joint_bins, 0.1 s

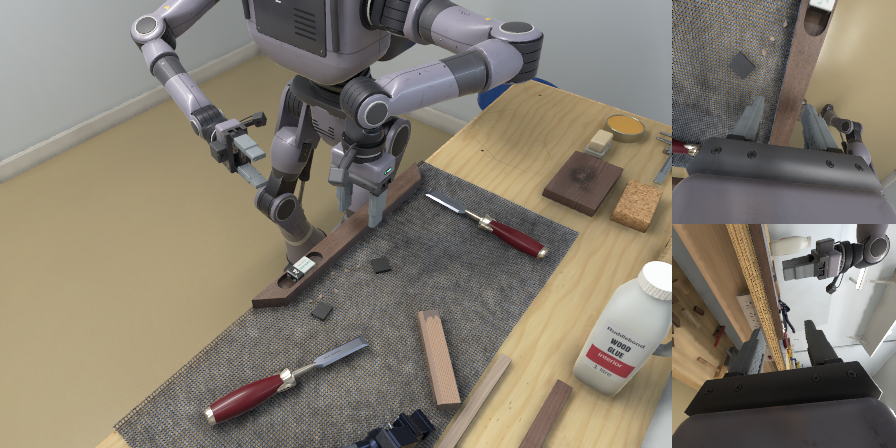R joints 69 9 -102 82 -106 -17 -95, 446 190 48, 22 98 0, -4 1 100, 56. L joints 111 72 -110 98 -85 87 26, 432 431 68, 3 1 -100, 4 -100 -1, 54. Torso joints 369. Camera 958 821 677, -55 -46 -70, -64 77 -1

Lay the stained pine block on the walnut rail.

128 128 128 128 128 128 128 152 127 129 130 116 125 126 126 131 128
